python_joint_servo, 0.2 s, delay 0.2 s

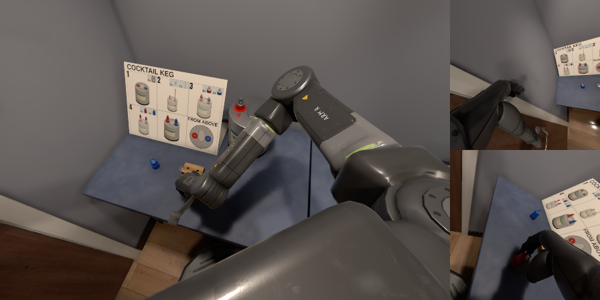R joints 78 21 -126 118 17 -66 105, 334 -14 38, 0 0 -100, 92 39 0, 18, tips 15 29 124, 24 63 125, 6 63 125, -10 40 63, -21 40 56. L joints 9 127 29 99 122 -82 25, 343 355 611, 0 0 -100, -100 0 0, 96, tips 15 12 123, 21 -106 124, 4 -106 125, -13 -107 122, -28 -104 102. Torso joints 380. Base. Head -23 54. Camera 58 -27 662, 53 -23 -81, -40 -92 0
right.servo_j([1.364, 0.360, -2.199, 2.059, 0.294, -1.149, 1.835])
right.gripper.move(0.018)
right.move_thumb(0.015, 0.029, 0.124)
right.move_index(0.024, 0.063, 0.125)
right.move_middle(0.006, 0.063, 0.125)
right.move_ring(-0.010, 0.040, 0.063)
right.move_little(-0.021, 0.040, 0.056)
left.servo_j([0.163, 2.220, 0.506, 1.729, 2.121, -1.424, 0.431])
left.gripper.move(0.096)
left.move_thumb(0.015, 0.012, 0.123)
left.move_index(0.021, -0.106, 0.124)
left.move_middle(0.004, -0.106, 0.125)
left.move_ring(-0.013, -0.107, 0.122)
left.move_little(-0.028, -0.104, 0.102)
torso.move(0.380)
base.move(0.000, 0.000, 0.000)
head.move(-0.408, 0.950)

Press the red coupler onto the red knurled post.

right.servo_j([1.553, 0.487, -2.207, 2.153, 0.407, -1.003, 1.694])
right.gripper.move(0.004)
right.move_thumb(0.017, 0.043, 0.120)
right.move_index(0.023, 0.056, 0.123)
right.move_middle(0.006, 0.056, 0.123)
right.move_ring(-0.010, 0.040, 0.058)
right.move_little(-0.021, 0.040, 0.053)
left.servo_j([0.163, 2.222, 0.507, 1.728, 2.122, -1.425, 0.431])
